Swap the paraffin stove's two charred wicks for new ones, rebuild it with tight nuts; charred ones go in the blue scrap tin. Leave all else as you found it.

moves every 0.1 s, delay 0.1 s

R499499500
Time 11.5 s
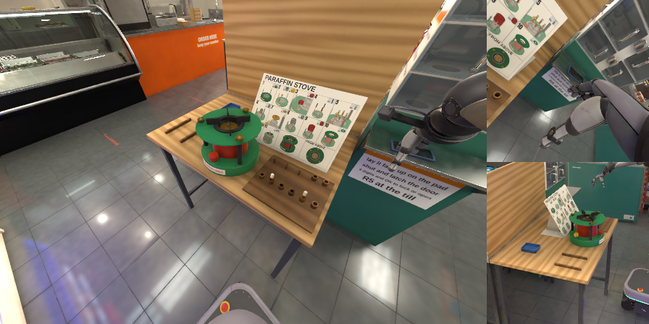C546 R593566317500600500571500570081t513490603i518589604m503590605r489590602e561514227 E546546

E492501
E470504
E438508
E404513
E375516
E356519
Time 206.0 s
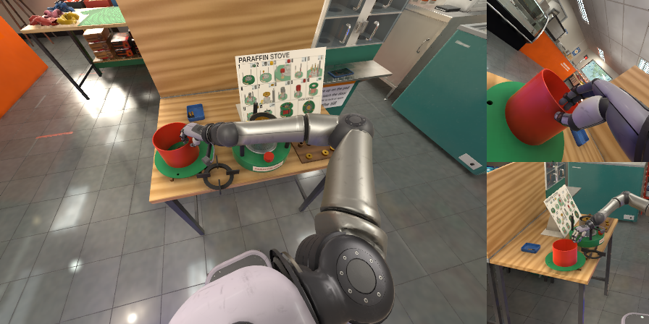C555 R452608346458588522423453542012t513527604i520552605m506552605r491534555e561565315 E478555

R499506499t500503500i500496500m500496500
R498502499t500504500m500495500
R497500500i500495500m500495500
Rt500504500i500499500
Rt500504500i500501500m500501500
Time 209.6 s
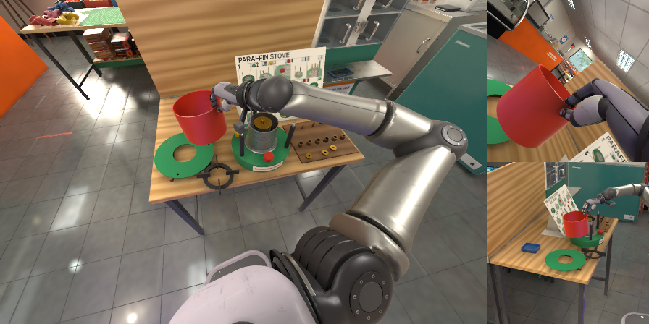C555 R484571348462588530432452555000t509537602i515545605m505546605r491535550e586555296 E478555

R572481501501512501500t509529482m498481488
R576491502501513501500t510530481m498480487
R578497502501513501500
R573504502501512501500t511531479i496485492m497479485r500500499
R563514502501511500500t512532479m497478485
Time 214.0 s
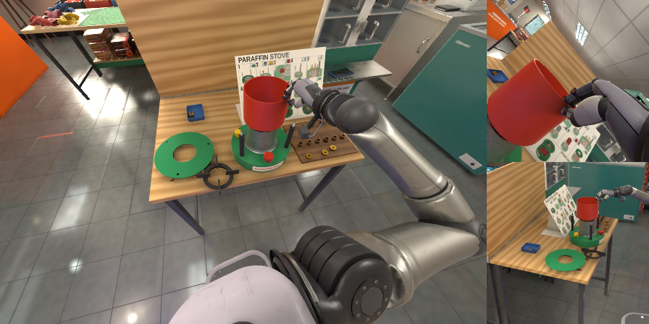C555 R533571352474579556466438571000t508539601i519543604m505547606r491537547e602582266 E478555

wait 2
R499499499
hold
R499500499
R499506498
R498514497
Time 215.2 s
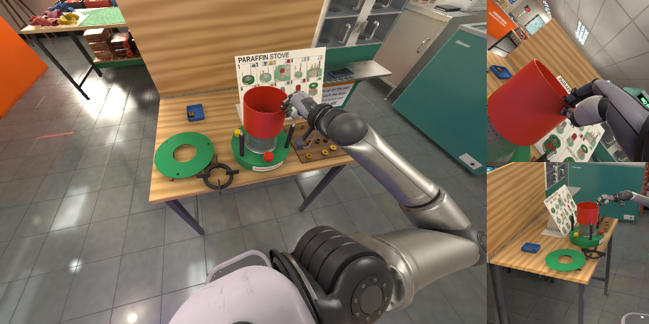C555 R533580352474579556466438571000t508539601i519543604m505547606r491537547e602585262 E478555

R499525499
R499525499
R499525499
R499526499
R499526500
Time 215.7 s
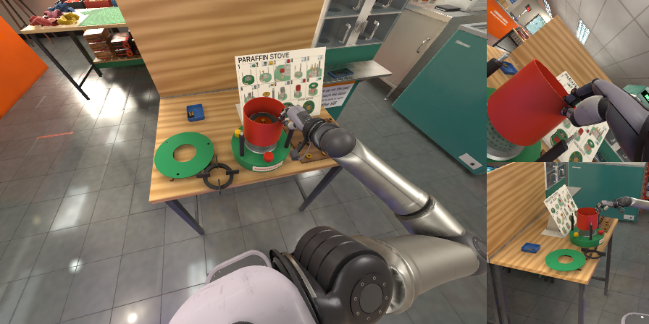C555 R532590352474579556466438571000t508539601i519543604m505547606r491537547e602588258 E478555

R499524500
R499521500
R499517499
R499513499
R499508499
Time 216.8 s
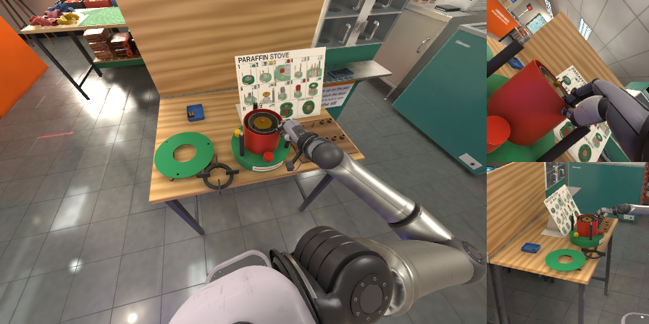C555 R533602352474579556466438571000t508539601i519543604m505547606r491537547e601592256 E478555

Rt500499500i500501500m500501500
Rt500498499i500502499m500502499
R500500499t501498499i500502499m500502499
hold
hold
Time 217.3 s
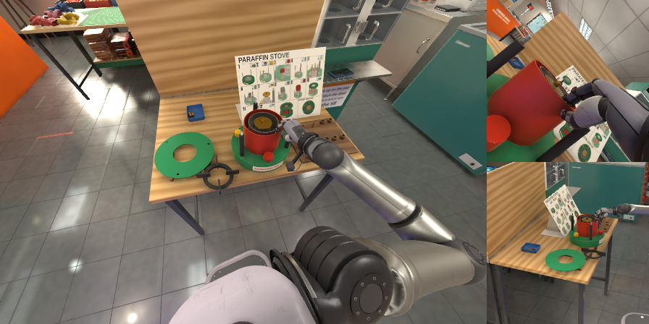C555 R533602352475579556465439571000t508536601i519546604m505550606r491537547e602592255 E478555

Ri499501500
R500497500
R500487500
R499477500i500499500m499499499
R499471499
R499473499
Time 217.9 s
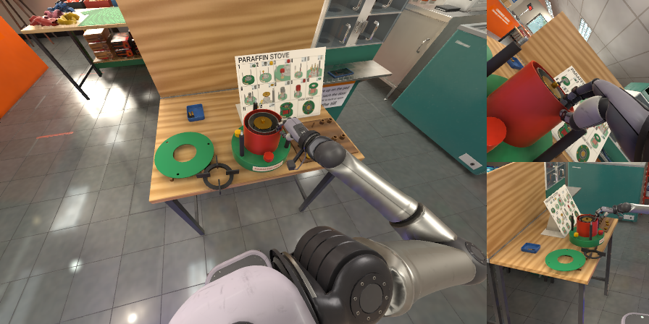C555 R533600352475579556465439571002t508535601i518548604m505552607r491537547e602591256 E478555

R499481499t502497502i501500501r500499504
Rt503495503i501501501m501499500
Ri501502501r500499504
Rt502497502r500499504
Rr500499504
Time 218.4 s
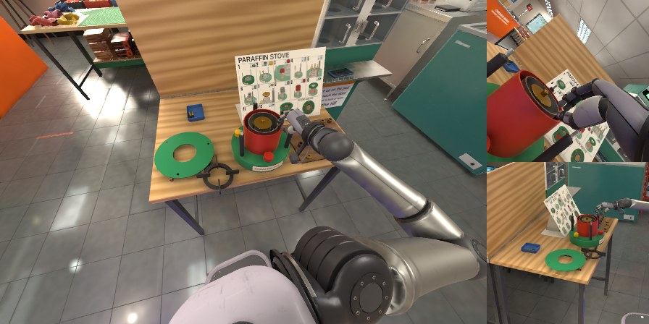C555 R533592351475579556465439571005t510532603i519548605m505550606r491536550e602589257 E478555

Rt501499500r500499504
Ri500501500
Rt501495501i501506502m500502501r500499502
Rt500484503i500519503m500512502r500498512
Rt500471501i499531500m499526502r499509533
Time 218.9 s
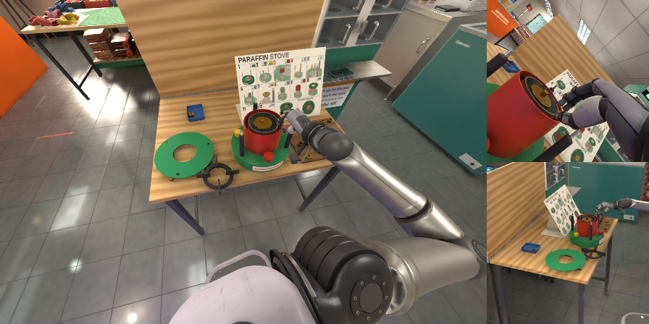C555 R533592351475579556465439571010t512528604i520551606m505550606r491534556e602589257 E478555

Rt500467498i498531497m498530500r498534544
Rt501475496i498521496m498527498r498554532
Rm499516497r499542513
Ri499503499r500525500
Rr500511498
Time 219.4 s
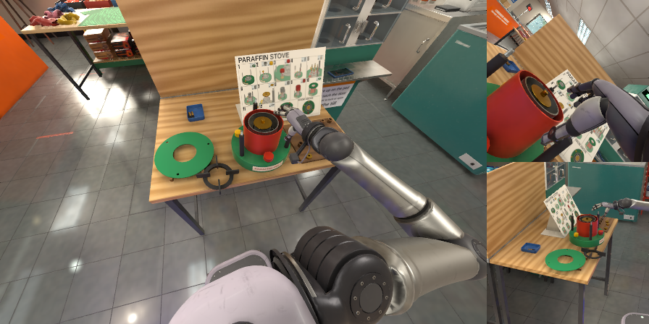C555 R533592352475579556465439571081t513491604i518588605m504587606r489579604e602589257 E478555

Rr500506499
hold
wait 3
R497498500t500502501i500499500m500499500r500499500
R488491501498499499500t500515501i500491501m500490500r500491500
R475484501497496497500t500517501i500486501m500488500r500488500
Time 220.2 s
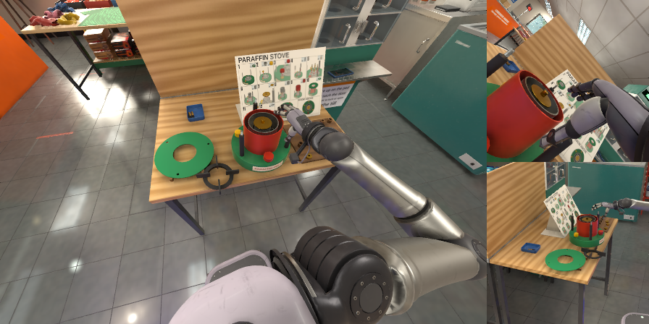C555 R533592352475579556465439571081t513490603i518589604m504589605r489590602e602589257 E478555

R457479502494493495500i500487500m500488500r500488500
R442479503491491492500t500505500i500496500m500497500r500492500
R432480503490489491500t501524497i500486499m500491499r500494500
R427482503489489490500t500506500i500496500m500498500r500497500
R426484503489488490500t499495500i500501500m500498500
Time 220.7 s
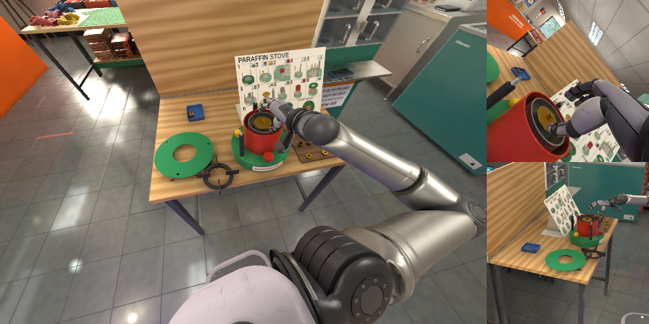C555 R517586352476585547455447572050t513511604i518572605m504575605r489574602e600576275 E478555

R425487502489488490500
R427498502489488491500i500503500
R429510502490489491500t500497500e444458546
R433526502491489492500
R437538501491490493500
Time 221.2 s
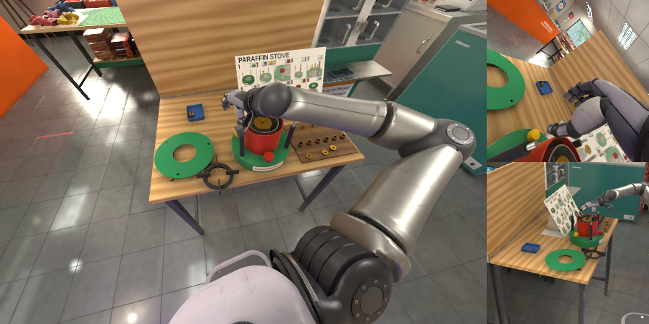C555 R489583353482594530438466571053t512507604i518572605m504573605r489573602e583552298 E478555

R441545501492490493500
R443549501492491493500
R444550501492491493500
R444550501492491493500
R444550501492491493500e437516521
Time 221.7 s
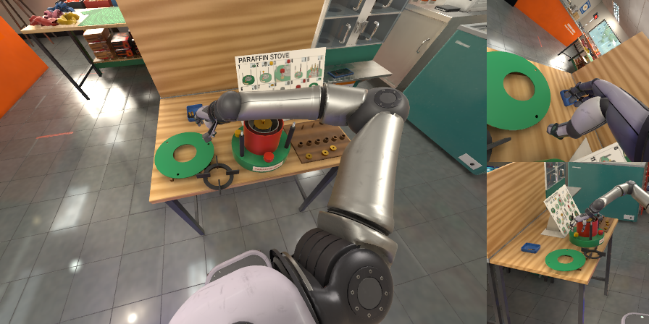C555 R466600354489598516426481565054t512506604i518572605m504573605r489573602e560547311 E478555

R444549501492491494500e436524518
R446547501492491494500
R450543501493492494500
R460535501495493495500
R470526501497495497500
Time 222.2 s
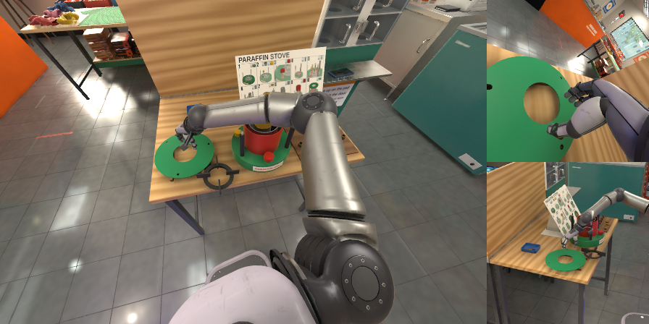C555 R445619354497600503418496557054t512506604i518572605m504573605r489573602e535555318 E478555

R482515500498497499500
hold
hold
hold
hold
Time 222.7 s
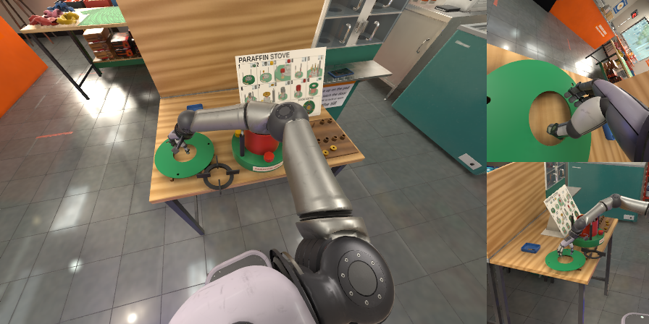C555 R437626354500600500415500553054t512506604i518572605m504573605r489573602e525560318 E478555

hold
hold
R501499499
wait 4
R500508498500500499500
R500517498
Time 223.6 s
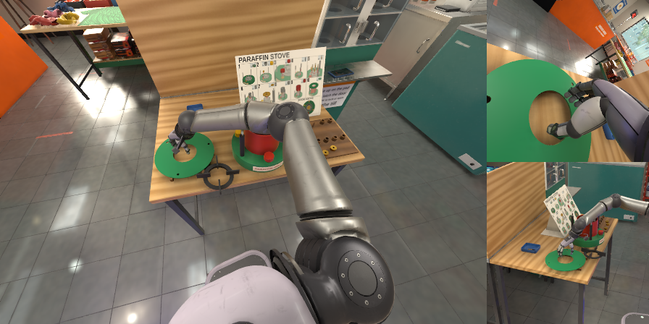C555 R438626354499600500415500553054t512506604i518572605m504573605r489573602e526560318 E478555

R500525498
R500526499
R500523499e496514501
R500519498501500500500t500496500i500504500m500504500r500504500
R501511498t500487500i500512500m500512500r500512500
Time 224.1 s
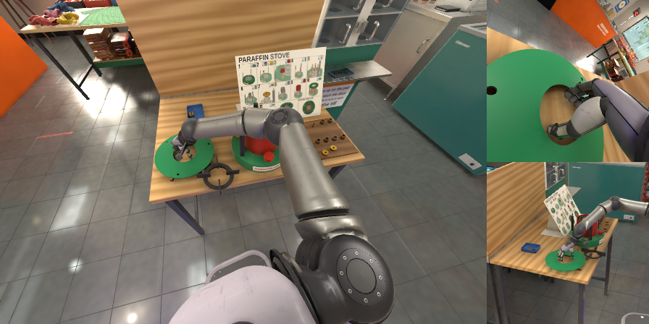C555 R438634354500600500415501553054t512506604i518572605m504573605r489573602e524564319 E478555

R502506497t501484499i500513500m500516501r500514500
R503502497t501486498i500511499m500512500
Rt502486496m500511499r500506500
Rt502483495i500502499m500511498r500506499
Rt502481494m499512498r500507499
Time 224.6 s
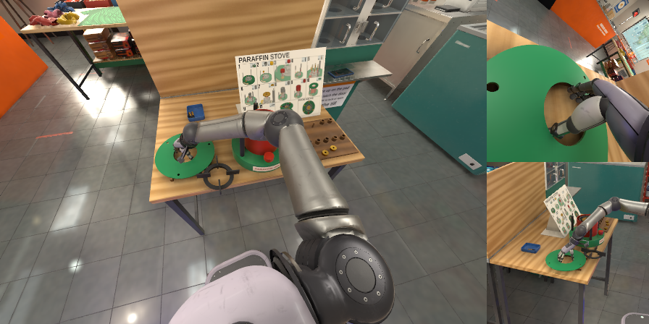C555 R438637354500600501415500553071t511501606i518588604m504583607r490586603e524565319 E478555

Rt503478493m499513497r500507498
Rt503476492m499514496r500508498
Rt503473491m499515496r499508497
Rt504472490m498517496r499509497
Rt504471488m498518495r499510496
Rt505470487m498519494
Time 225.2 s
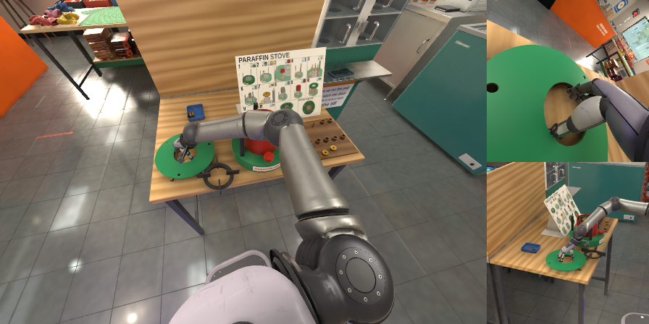C555 R439637354500600501415500553071t511501606i518585605m504583607r490586604e524565319 E478555

Rt506469486m498520494r499511496
Rt506468485m498521493r499512496
Rt506466484m497522493
R500494499t506465483r499513495
R500486499t507463482m497523492
R499477499m497524492
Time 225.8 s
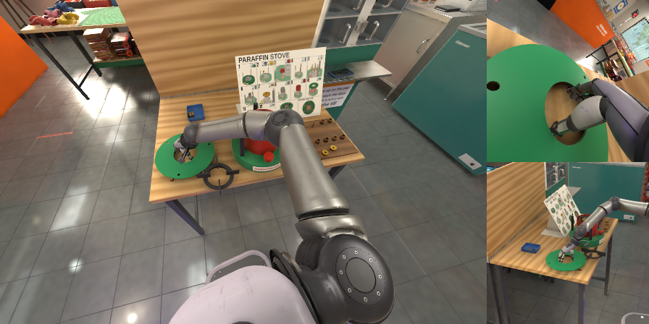C555 R439637354500600501415500553072t511500606i518585605m504584607r490587603e525565319 E478555

R499470499t508461481m497525491r498514494
R499471498m497526491
R500475499t508461480m496527490r498515494
R500483499t508460480m496527489r498516493
R500490499t509460480m496528489
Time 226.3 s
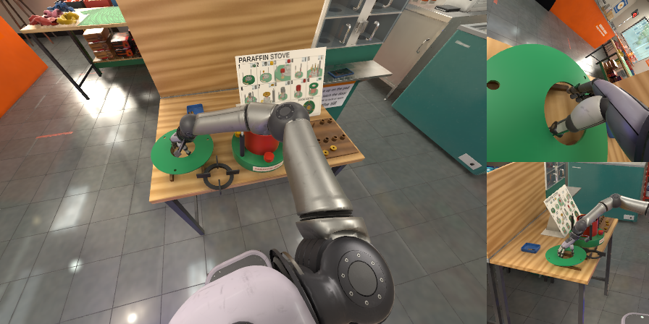C555 R439628353500600500415500553072t512500606i518586605m504585607r490587603e526560318 E478555

Rm496529488r498517493
Rt509461481
Rt509461481m496529487r498518493
Rt510460481m496530487r498518492
Rm496530487
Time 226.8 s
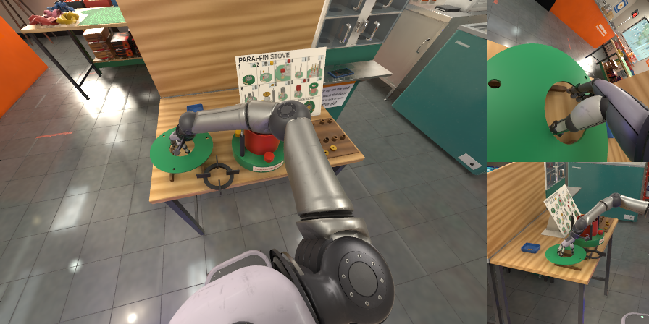C555 R439626353500600500415500553071t513503606i518586605m504587606r489589603e526559318 E478555

Rm496529486
R500496499t510459481
R503485499500501500500e506496500
R507471500500502500500e511488499
R518456501500505500500m496529487e522480498
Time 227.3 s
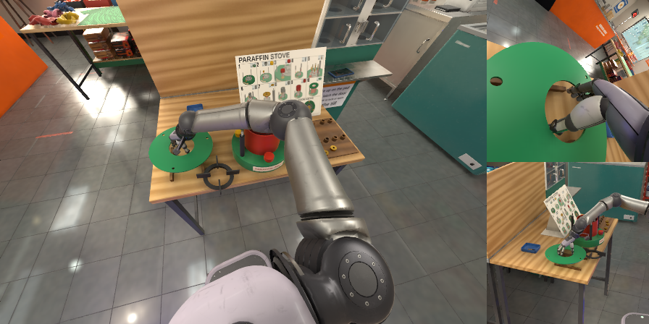C555 R439625353500600500416500554070t514505607i518586605m504588606r489590602e527559318 E478555

R530446502500508500500r499517492
R540441503500511500500
R544439504500512500500m496529486
R546439504500513499500t510457480r498516492e541471487
R547440504500513499500m495529486e541476486
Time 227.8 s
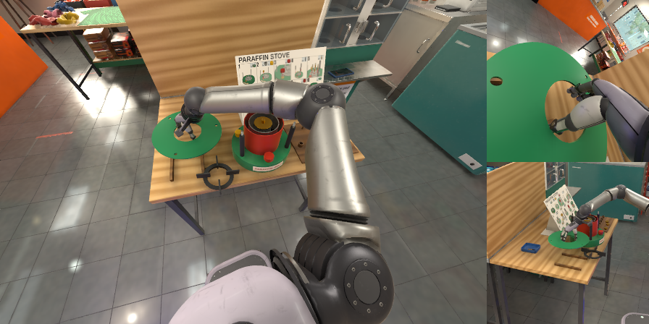C555 R452604355500600500423500563070t514505607i518587605m504588606r490590602e538549316 E478555

R553448504500515499500
R560458505500517499500m495529486
R567472506500519499500
R572482507500520499500e551500480
R574489507500520499500e552506479
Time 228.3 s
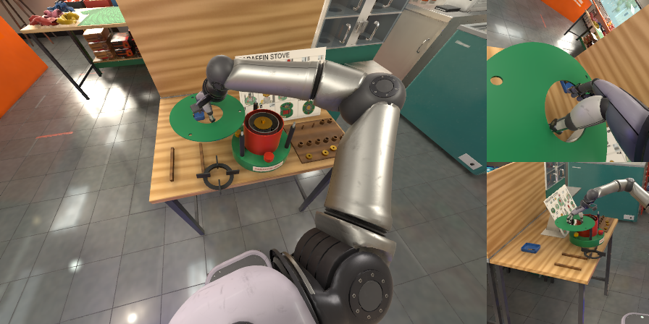C555 R471588357501600500436500577070t514505607i518587605m504588606r490590602e556541310 E478555

R575492507500521499500t509457479m495530486e550511478
R575495507500521499500t508457479e547513477
R574497507500521499500t507458480e544517477
R569502506500520499500r498516493
R562507506500518499500t506459481
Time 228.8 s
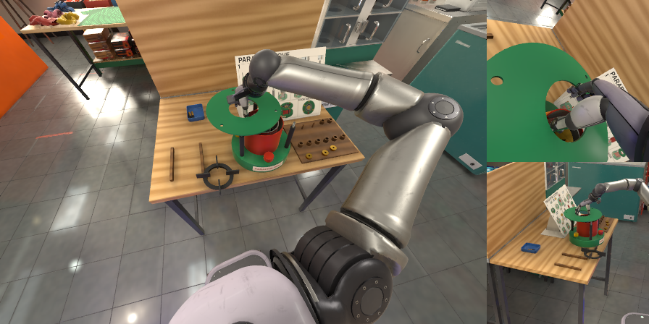C555 R500585361501600500460500591072t514504606i518587605m503589606r489590602e575545301 E478555

R545513504500513499500t506460481
R527516502t506460482m495528486
R511514500
Rm496527486r499514494
Rt507460482
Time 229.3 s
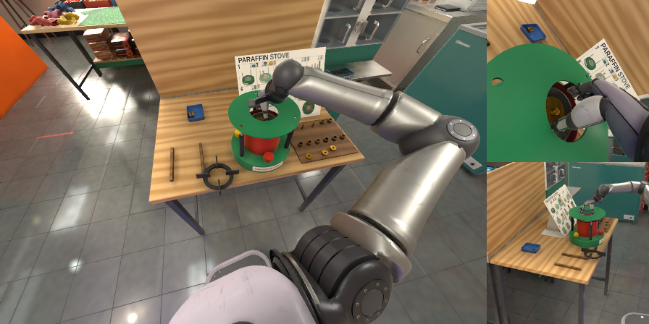C555 R517591362502600500475501597072t512505607i518587605m503590606r489592602e584551296 E478555

Rt506460482m496526486r499513494
Rt506461483
Rm496526487r500512494
Rr500511494
hold
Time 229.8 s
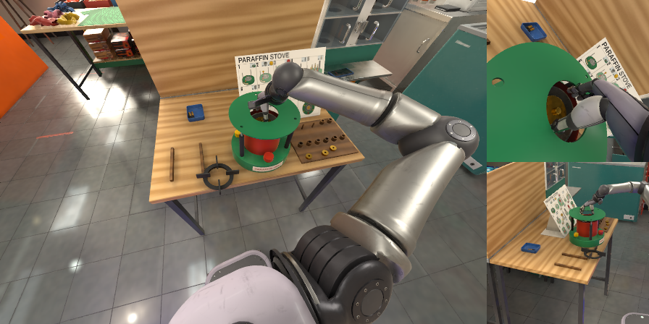C555 R518591362502600500475501597071t512505607i518587605m503590605r489592602e584552296 E478555

R500501498499500499500r500511495
R500504496499500498500
Rr500510495
R499502497499500498500m497526488
Rr500510496
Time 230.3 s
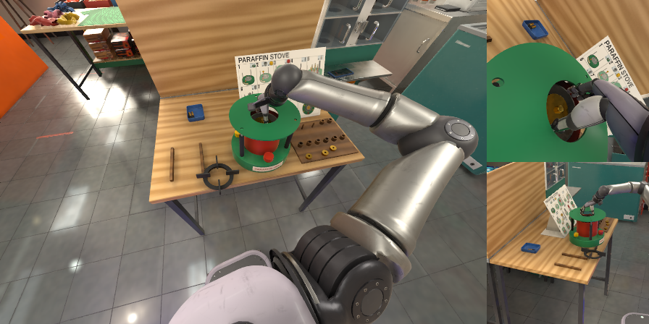C555 R518593362504600498475502597072t512504607i518587605m503590605r489591601e584552296 E478555

Rr500510496
hold
Rr500509496
hold
R499498499501501501500r500508497
R499500499
R499502499501501502500
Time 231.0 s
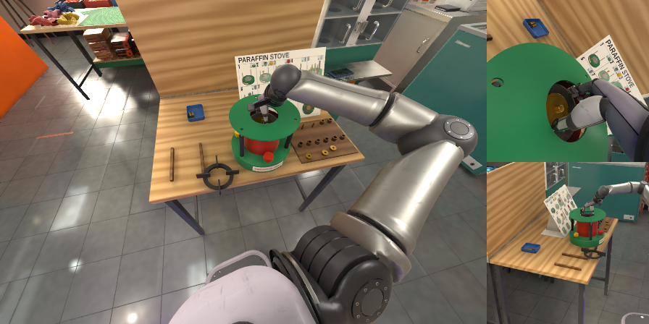C555 R518593362504600498476503597072t512504607i518587605m504590605r490592602e584552296 E478555

R499503499r500507497
R499503500
R499501500501499500500m496526488
R498500499r500507497
R498499498m496526489r500506497
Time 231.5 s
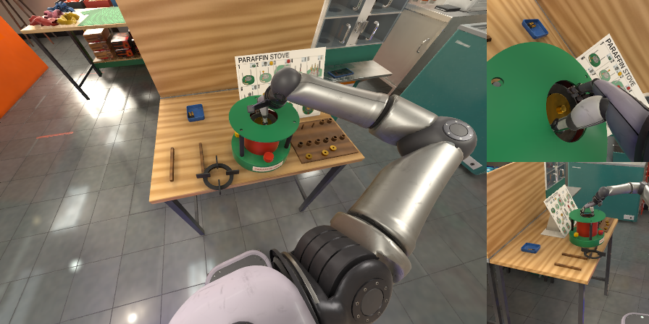C555 R518595362502600498476502597072t512504607i518587605m504589605r490591602e584552296 E478555

R499500496500501500500
R500500496500502500500
R501500498
R502499500
R500500501500500500500r499506498
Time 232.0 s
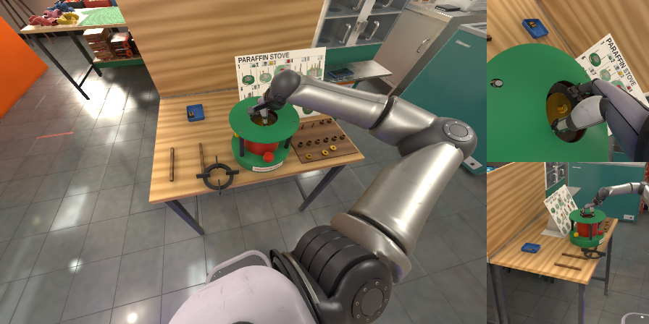C555 R518595361502600499477502597073t512503606i518587605m504590606r490591602e584553296 E478555

R499502501500499500500
R497503499t506463483
R497504498
R498504496
R500504496501501500500m496527487
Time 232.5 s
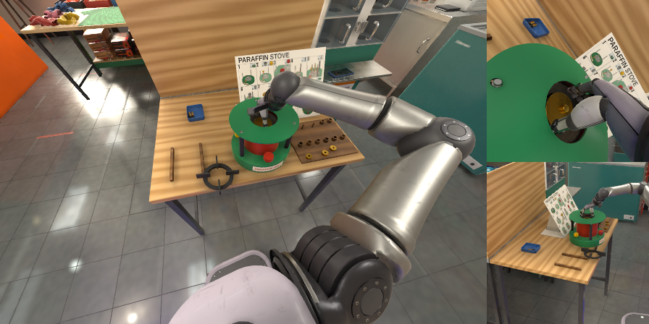C555 R517597362502600498476502597073t512502606i518587605m503589606r489590602e584553296 E478555

R502504497
R502504499
R501505499
R500507499t508464484m496527487
hold
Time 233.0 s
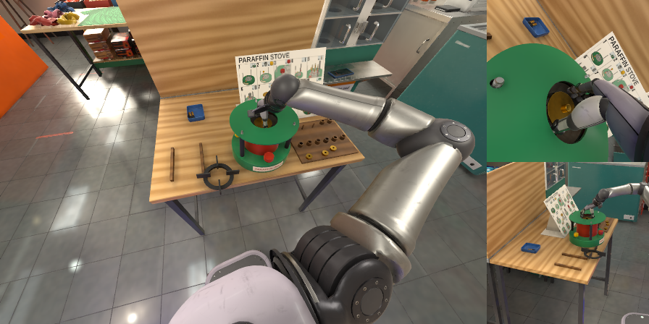C555 R518598362502600499477502597074t511501606i518587605m503588606r489590602e585553296 E478555

R500500499500500500500
Rr500508497
Rm496529486
hold
hold
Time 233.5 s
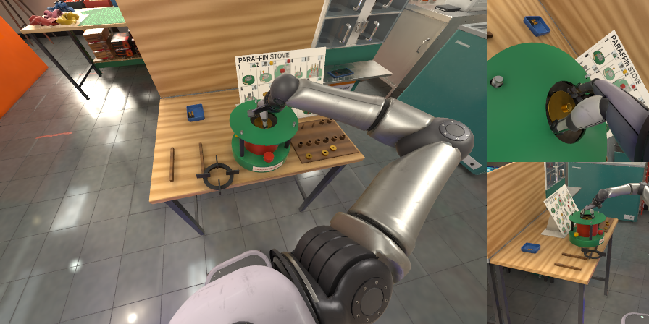C555 R518599362502600498476503597072t513503606i518587605m503588606r490589602e584553296 E478555

hold
R499497499r499508497
hold
R497499499501501499500
R497500499502501498500m496529487
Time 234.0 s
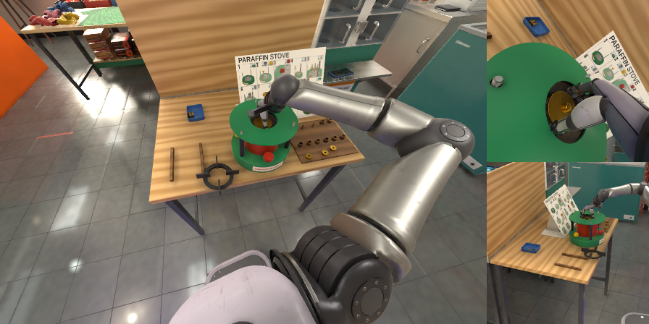C555 R518598362502600498477502597071t512504607i518587605m503587606r489590602e584553296 E478555

R497501498502500497500
R499501497502499498500m496530486
R501501497501500498500
R502501498501501499500t508462483m497530486r500508497
R502501500500500499500
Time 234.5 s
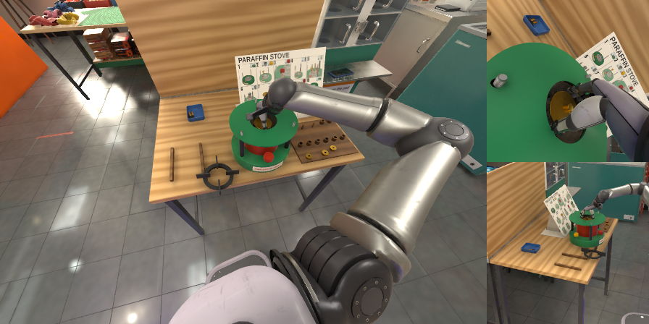C555 R518599362505600500476501597072t512503606i518587605m503588606r489590602e584553296 E478555

R501500501500499500500
R500499502500500500500t507463483
R498498502501502500500
R497498500501501500500m496530486
R498498498
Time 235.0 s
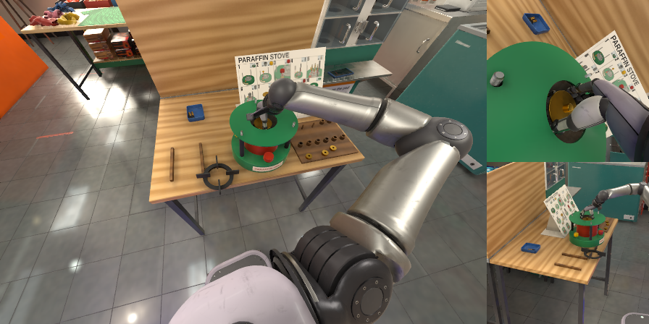C555 R518600363505600500476501597073t513502606i518587605m504588606r490590602e584553297 E478555

hold
Rr499508496
Rt508464483
hold
hold
R499496499t503485495i500495500m498507496r499497500
